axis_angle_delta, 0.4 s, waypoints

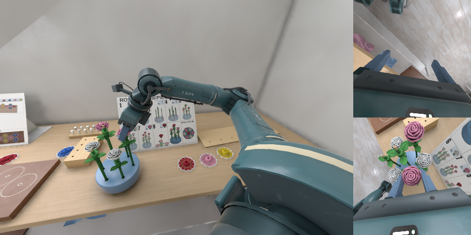R 464 -158 227, 38 34 -86, 66 -75 0, 45. L 338 331 188, 0 0 -100, 0 100 0, 110. Base. Head -43 30. Camera 95 -61 481, 64 -59 -50, -68 -73 0

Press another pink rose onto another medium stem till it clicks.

right rotation: -0.65 0.75 -0.13 0.9; gripper: 6.0
left position: 0.0 0.0 0.0
base: 0.0 0.0 0.0
head: 0.1 0.0
